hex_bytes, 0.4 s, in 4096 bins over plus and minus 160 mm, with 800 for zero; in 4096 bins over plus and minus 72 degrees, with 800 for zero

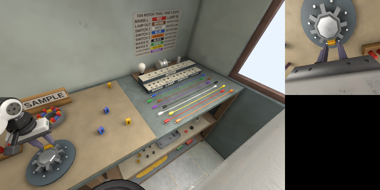R -405 478 222, -1 100 1, -87 0 -50, 29. Base. Head -30 43. Camera 553, 0 68 74, 100 0 0

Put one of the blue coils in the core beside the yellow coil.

78069D6417FE7FD7C39D8800800800800800
